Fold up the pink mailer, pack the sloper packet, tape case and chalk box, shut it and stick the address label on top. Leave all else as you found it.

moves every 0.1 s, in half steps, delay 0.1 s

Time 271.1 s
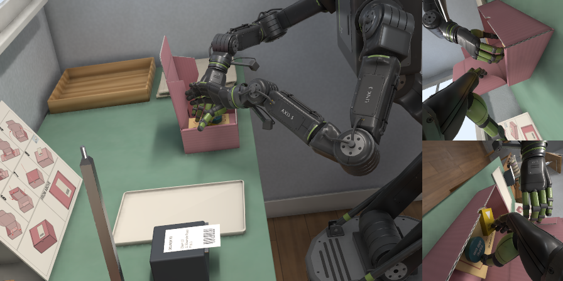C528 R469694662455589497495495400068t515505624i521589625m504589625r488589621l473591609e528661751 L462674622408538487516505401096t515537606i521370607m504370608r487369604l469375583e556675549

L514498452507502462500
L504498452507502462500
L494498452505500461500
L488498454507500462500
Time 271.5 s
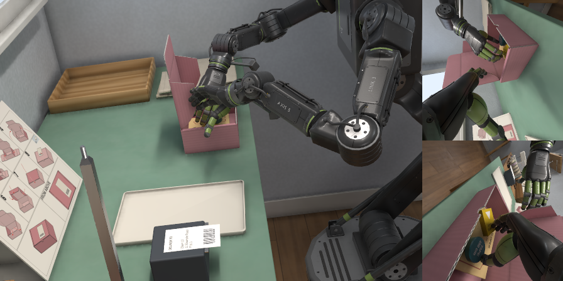C528 R469694662455589497495495400068t515505624i521588625m504589625r488589621l473591609e528661751 L466675613422562491516505401096t515537606i521370607m504370608r487369604l469375583e556662540

L495496456506502468500
L510494457503506475500
Ri502498501 L521492459502510479500
L526492458503510480500
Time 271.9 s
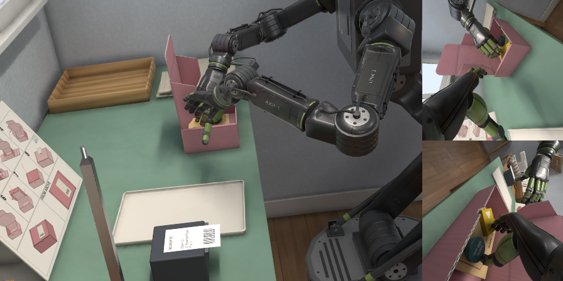C528 R469694662455589497495495400068t515505624i521588625m504589625r488589621l473591609e528661751 L466675603439579495515505401096t515537606i521370607m504370608r487369604l469375583e554654536

L517492470502506486500
L508496487
hold
hold
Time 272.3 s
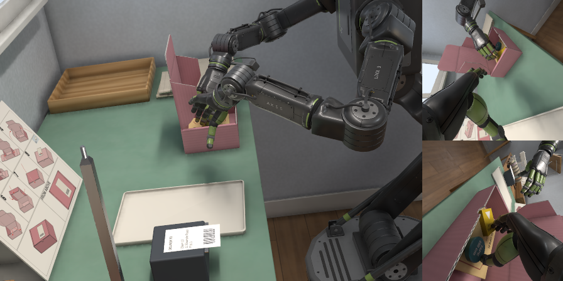C528 R469694662455589497495494400068t515505624i521588626m504589625r488589621l473591609e528661751 L470674597446584499510505401096t515537606i521370607m504370608r487369604l469375583e557650533

R504506505t502500501i502499500m500501500r500501500 L498498501500502497500t500499501i500503502m500501501r500502501l500501501
R510470507504504492500t502487500i502512500m500513500r500513500l500509496 L485496496500504487500t500491507i500513510m500512510r500512510l502509510
R519430508502508489500t502473494i503526494m500523496r500525496l499520489 L470492490501506474500t500488509i500513510r500512510
R519408506499514488500t500476493i500526493m500522496r500523495l500519489 L464490489501506469500t500489508i500512509m500512509r500512509l502507508
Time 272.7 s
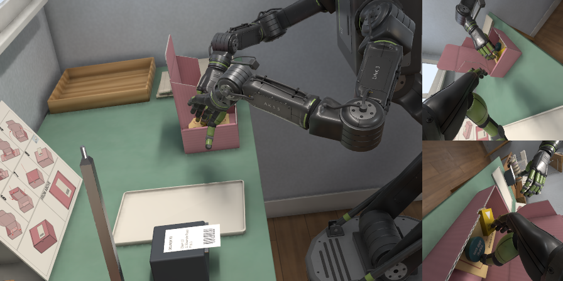C528 R470692663458591499494496400073t517502625i522591626m504592626r488592622l473593608e527660751 L469674596450587500508505400096t515535608i521374610m504372610r487372607l470377586e554650535

R521416504498520487500t498485493i498515493m500515495 L463490491500506467500t500492505i500512508m500512508r500513508l501509508
R518432501495526486500t498496497i498504497l500505496 L460496493497506470500t500495503i500512507m500512507r500512507l501510508
R514444499493532488500 L453506498498506471500t500496502i500512506m500512505r500511505l500511508
R513452500493532488500 L442520506497506472500t500497503i500513504m500512503r500511503l500510507
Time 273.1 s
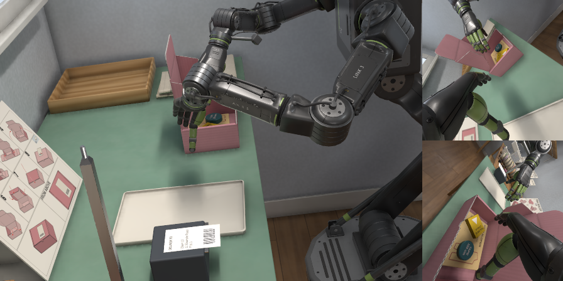C528 R474675663466594502480494402096t516479618i522615619m504615621r488615617l472612597e523653751 L461673594472596502504503400096t515522617i521390622m504389623r488389619l472389598e539649544

R513456500494530489500 L435534514495506476500t500495503i500510502m500510501r500510501l500510506
R512454499494532489500 L447546530494504485500t500493504i500512500m500513500r500513500
R513452498493532488500 L464554545495502494500t500489504i500510500m500512500r500512500l501510504
R516450498493534488500 L475560557t500488503i500504499m500505500r500505500l500504502
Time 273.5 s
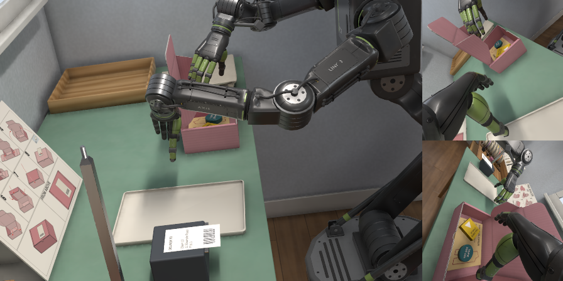C528 R476666663475597504456493410096t515479618i522615619m504615620r488615617l473611597e521650749 L449680598489599501499501400096t515516621i521405626m504403625r488403622l472402606e523646560

R516450498493534488500 L481562557t500489502i500503500m500504500r500504500l500503501
R511450492493534490500 L489546541t500490501l500502501
R505452486494536495500e477470470 L496518518
R503452480493536498500e476466465 L500500503t500494500
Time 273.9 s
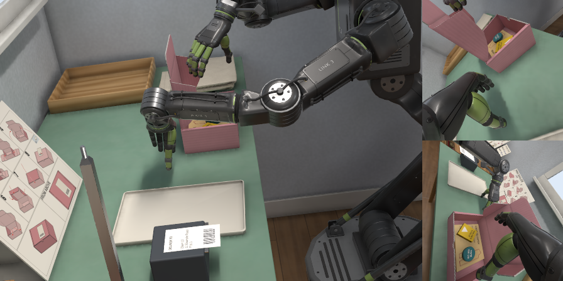C528 R479656662485599504435493425096t515479618i522615619m504615620r488615617l472611597e517645745 L444693609490599500499500400077t515503624i521411625m504411625r488410621l472407608e519649571

R503452478493536498500 Lt500495500
R503454480493536498500 L503498500500500500500t500499500i500501500
R501454482492536499500 Lt500493500i500504500m500502500
R503454480492536499500e482458463 Lt500498500i500499500m500500501
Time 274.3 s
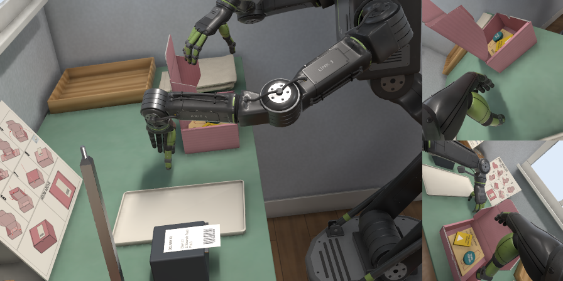C528 R479646658488599502417491446096t515479618i522615619m504615620r488615617l472611597e512638737 L444693609490599500499500400070t515497624i521412625m504412625r488411621l473409609e519649571

R503454480494536499500e484442462 Li500499500m500499500
R503452480494536499500e487434462 Lm500499500
R502452479493534498500e490432467 Le500500503
R476456485494526499500e498428481
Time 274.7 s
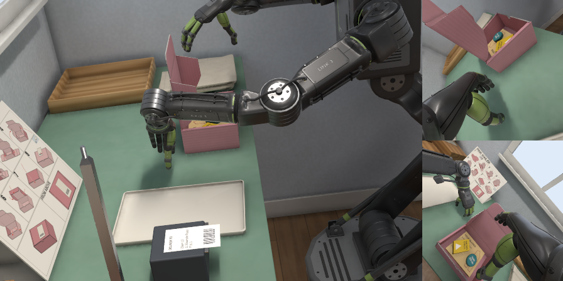C528 R479636653489599500405489471096t515479618i522615619m504615620r488615617l472612597e508626729 L444693609490599500499500400068t515494624i521412625m504411625r488411621l473409609e519649571

R439456496497514500500e502442493
R414474502500504497500e500472487
R406498501501500494500e497496480
R430508503499498496500e498502487
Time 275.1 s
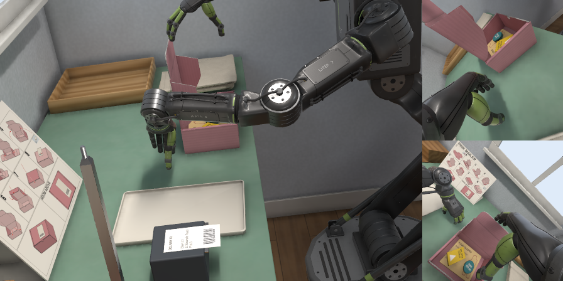C528 R469628651491600499402491483096t515479618i522615619m504615620r488615617l472612597e508615725 L444693609490599500499500400068t515494624i521412625m504411625r488411621l473409609e519649571

R472504503
hold
hold
hold
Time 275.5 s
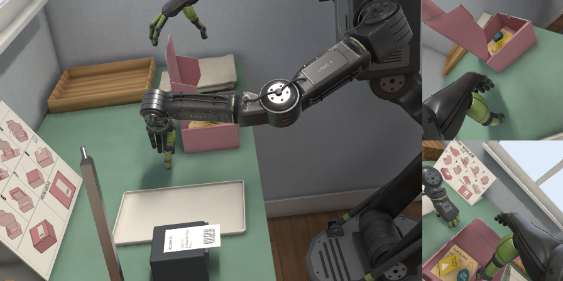C528 R459629651493600499402493483096t515479618i522615619m504615620r488615617l472612597e508614723 L444693609490599500499500400068t515494624i521412625m504411625r488411621l473409609e519649571

hold
R500500503
hold
hold
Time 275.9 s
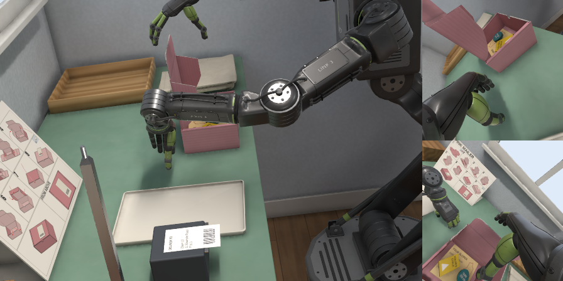C528 R459629651493600499402493482096t515479618i522615619m504615620r488615617l472612597e508615723 L444693609490599500499500400068t515494624i521412625m504411625r488411621l473409609e519649571

R510536503502500496500
R524568502501500492500
R554554502501500492500
R581518501501500492500
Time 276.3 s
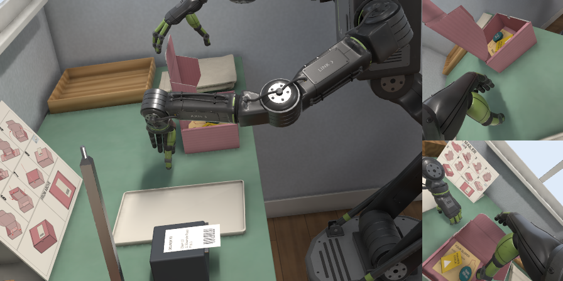C528 R461637651496600500402496482096t515479618i522615619m504615620r488615617l472612597e508619724 L444693609490599500499500400068t515494624i521412625m504411625r488411621l473409609e519649571

R584504502
R571508501e504488515
R561512501i499499501e506472521
R562514503e506466515
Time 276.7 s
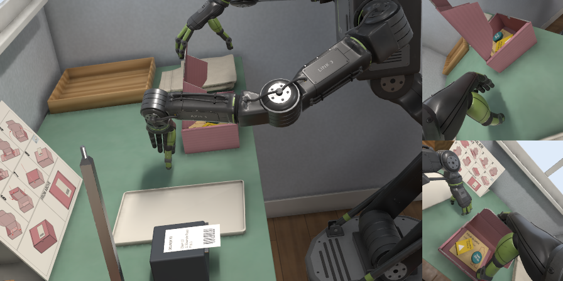C528 R477641651499600500402499482096t515479618i521615618m504615620r488615617l472612597e508620727 L444693609490599500499500400068t515494624i521412625m504411625r488411621l473409609e519649571

R577528502e506470515
R590544502e504484509 L503496508
R592558503i500497502e502490503 L503496538
R587568502500500497500i500496502e499498496 L503498570
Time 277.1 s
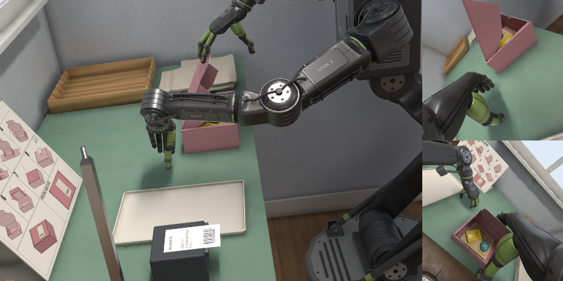C528 R493647651499600500402499483096t515479618i521617618m504616620r488615617l472612597e509614731 L444693609490599500499500400068t515494624i521412625m504411625r488411621l473409609e519649571

R575578503e496514488 L504498588
R565588503i500496501 L502498589
R552592503 L502498586
R541594501 L504496582
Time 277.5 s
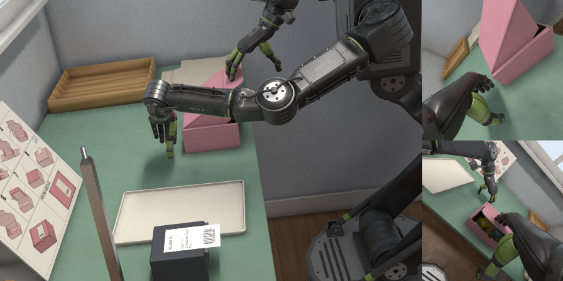C528 R509664651499600500402499483096t515479618i521614619m504616620r488615617l472612597e508617728 L444693625490599500499500400068t515494624i521412625m504411625r488411621l473409609e516651578

R530588500i499498501 L516496561
R520580500 L524496535501500502500e504506495
R510566500i500501500 L518498514
R500552500m500498501
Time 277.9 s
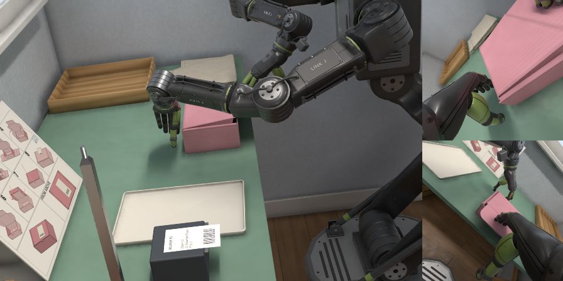C528 R515683651500600500402500483096t515479618i521612620m504617620r488615617l472612597e508630725 L447693639490599500499499400068t515494624i521412625m504411625r488411621l473409609e516652582

R494544502i500502499e504520505
R490538503i500501499m501497502
R497500502m502495503
R504456502
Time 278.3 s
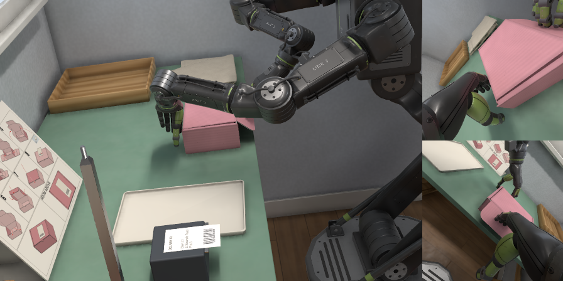C528 R514691651498600500402498482096t515479618i521614619m504615619r488615617l472612597e508634725 L448693639489599500499500400068t515494624i521412625m504411625r488411621l473409609e516652582

R504436502r499501500
R498434501m500502500
R494438499m500502500e500458503
R492440499m500503500
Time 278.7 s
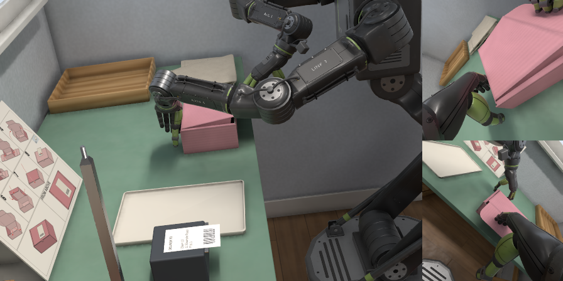C528 R514681651500600500402500483096t515479618i521614619m505613621r487616617l472612597e508629725 L447693639490599500499500400068t515494624i521412625m504411625r488411621l473409609e516652581

R487442500 Li501499500
R481442502
R478444501m499501499
R480448500
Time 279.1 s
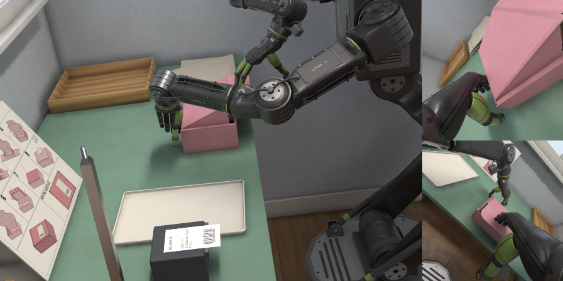C528 R511669651500600500402500483096t515479618i521614619m505615621r487616617l472612597e508621727 L447693639490599500499500400068t515494624i521411625m504411625r488411621l473409609e516652581

R490466500m499500499
R498486501
Rm500499500
hold
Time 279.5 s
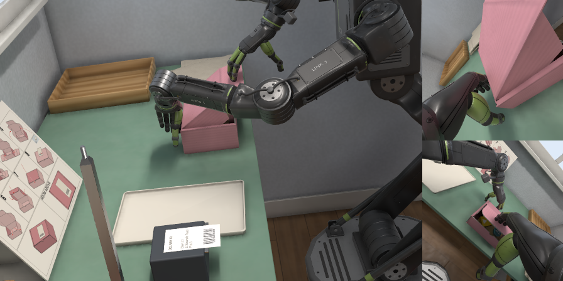C528 R509661651500600500402500483096t515479618i521614619m504616620r487616617l472612597e509617728 L447693639490599500499500400068t515494624i521411625m504411625r488411621l473409609e516652581

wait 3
L504496499
hold
L503498500i499500500
hold
hold
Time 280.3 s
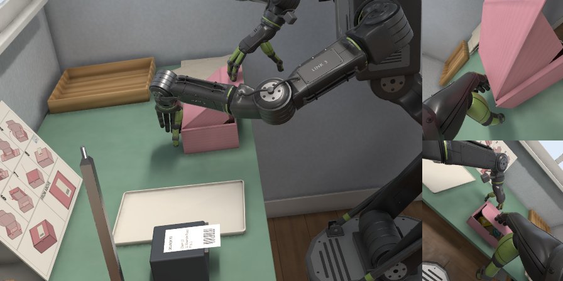C528 R509662651500600500402500483096t515479618i521614619m504615620r487616617l472612597e509617728 L448693639490599500499500400068t515494624i521411625m504411625r488411621l473409609e516652581

R482472489
R460450480 Li501500500
R448468484e503478500
R444502492e500504507
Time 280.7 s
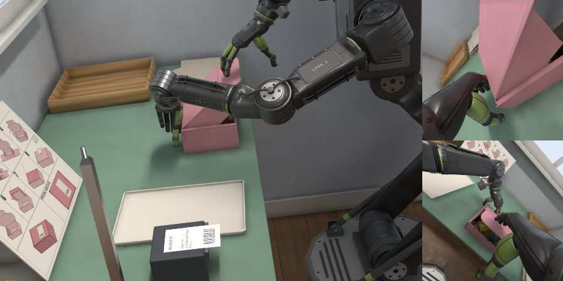C528 R503655648500600500402500482096t515479618i521614619m504615620r487616617l472612597e509614727 L448693639490599500499500400068t515494624i521411625m504411625r488411621l473409609e516652581

R439530499e499526508
R438548501e499536508
R438562501e499538506
R441568502e500540503
